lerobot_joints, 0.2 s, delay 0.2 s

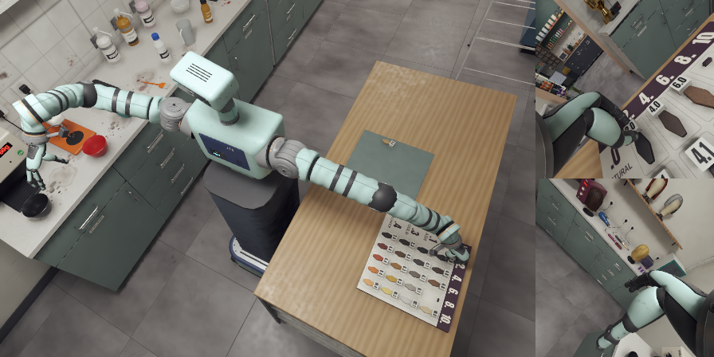R joints 101 88 -54 95 133 -115 71, 441 -343 1429, 0 0 -100, 100 0 0, 81, tips 13 -10 103, 18 89 104, 3 90 105. L joints 4 89 -117 44 62 25 123, -39 854 919, 3 -6 -100, 0 -100 6, 6, tips 13 -26 105, 13 -51 105, 5 -37 53. Torso joints 375. Base. Camera 529 557 2213, -39 -33 -86, -48 87 -12
{"right_j1.pos": 100.7, "right_j2.pos": 88.4, "right_j3.pos": -54.4, "right_j4.pos": 95.1, "right_j5.pos": 132.7, "right_j6.pos": -115.1, "right_j7.pos": 70.9, "right_grip.pos": 100, "right_thumb_x.pos": 12.6, "right_thumb_y.pos": -10.3, "right_thumb_z.pos": 103.3, "right_index_x.pos": 17.8, "right_index_y.pos": 89.0, "right_index_z.pos": 104.3, "right_middle_x.pos": 3.4, "right_middle_y.pos": 89.6, "right_middle_z.pos": 105.3, "left_j1.pos": 4.1, "left_j2.pos": 89.5, "left_j3.pos": -117.1, "left_j4.pos": 44.3, "left_j5.pos": 61.7, "left_j6.pos": 25.4, "left_j7.pos": 123.5, "left_grip.pos": 7, "left_thumb_x.pos": 12.9, "left_thumb_y.pos": -25.9, "left_thumb_z.pos": 104.6, "left_index_x.pos": 12.9, "left_index_y.pos": -51.3, "left_index_z.pos": 105.4, "left_middle_x.pos": 5.4, "left_middle_y.pos": -37.3, "left_middle_z.pos": 53.3, "t1.pos": 374.7, "forward.pos": 0.0, "left.pos": 0.0, "turn_left.pos": 0.0}

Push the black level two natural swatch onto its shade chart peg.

{"right_j1.pos": 100.7, "right_j2.pos": 88.4, "right_j3.pos": -54.4, "right_j4.pos": 95.1, "right_j5.pos": 132.6, "right_j6.pos": -115.2, "right_j7.pos": 70.9, "right_grip.pos": 100, "right_thumb_x.pos": 12.6, "right_thumb_y.pos": -10.3, "right_thumb_z.pos": 103.3, "right_index_x.pos": 17.8, "right_index_y.pos": 89.0, "right_index_z.pos": 104.3, "right_middle_x.pos": 3.4, "right_middle_y.pos": 89.6, "right_middle_z.pos": 105.3, "left_j1.pos": 3.5, "left_j2.pos": 87.7, "left_j3.pos": -117.2, "left_j4.pos": 42.3, "left_j5.pos": 61.7, "left_j6.pos": 25.5, "left_j7.pos": 124.4, "left_grip.pos": 0, "left_thumb_x.pos": 13.3, "left_thumb_y.pos": -30.2, "left_thumb_z.pos": 103.5, "left_index_x.pos": 13.4, "left_index_y.pos": -48.0, "left_index_z.pos": 104.9, "left_middle_x.pos": 5.4, "left_middle_y.pos": -37.3, "left_middle_z.pos": 53.2, "t1.pos": 374.6, "forward.pos": 0.1, "left.pos": 0.2, "turn_left.pos": 0.0}
